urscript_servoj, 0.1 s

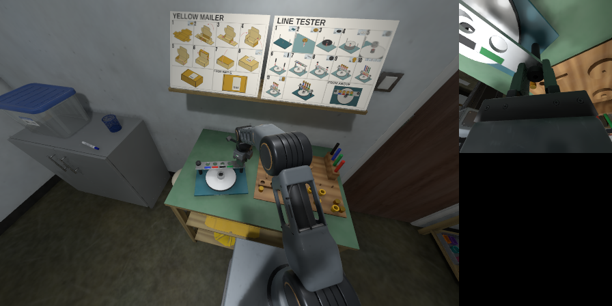R joints -26 50 79 0 51 -41, 554 238 113, 1 0 -100, 92 -39 1, 26. Torso joints 548. Base. Camera 17 184 773, 65 15 -75, 22 -98 0
servoj([-0.4504, 0.8736, 1.3779, -0.0057, 0.8840, -0.7202])
rq_move(184)
set_torso([0.548])
set_base([0.000, 0.000, 0.0000])

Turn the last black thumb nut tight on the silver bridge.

servoj([-0.4469, 0.8707, 1.3843, 0.0019, 0.8798, -0.2225])
rq_move(212)
set_base([0.000, 0.000, -0.0003])
